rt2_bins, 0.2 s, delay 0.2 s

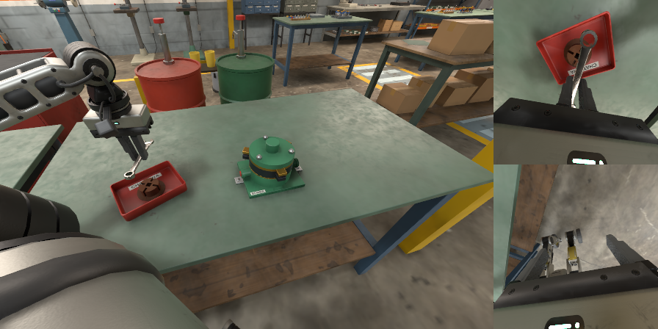R 342 -215 1066, 0 0 -100, 0 -100 0, 110. L 268 474 957, 4 2 -100, -65 76 -1, 13. Base. Head 34 43. Camera 109 47 1270, 61 41 -68, 56 -83 0

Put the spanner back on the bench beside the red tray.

0 128 128 128 128 128 128 0 98 148 119 127 131 144 255 128 128 128 128 128
